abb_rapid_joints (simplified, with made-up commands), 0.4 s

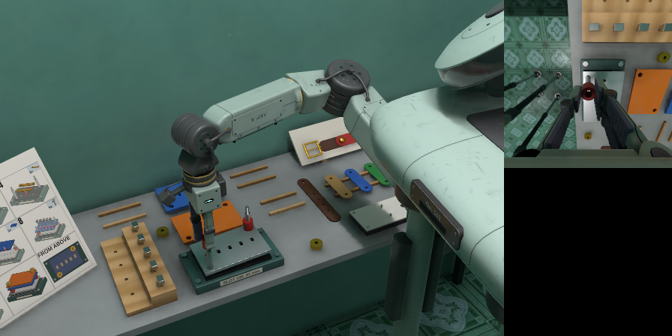R joints -5 110 -82 106 -69 92 16, 448 411 917, 0 0 -100, 99 13 0, 21. Torso joints 593. Base. Camera -557 571 1774, 80 -21 -57, -29 -96 -5
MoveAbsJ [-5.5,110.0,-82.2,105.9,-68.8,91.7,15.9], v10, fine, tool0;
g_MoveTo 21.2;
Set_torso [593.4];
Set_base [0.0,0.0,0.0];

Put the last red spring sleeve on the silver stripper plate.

MoveAbsJ [-5.5,108.0,-85.0,107.7,-71.5,89.2,16.7], v80, fine, tool0;
g_MoveTo 12.4;
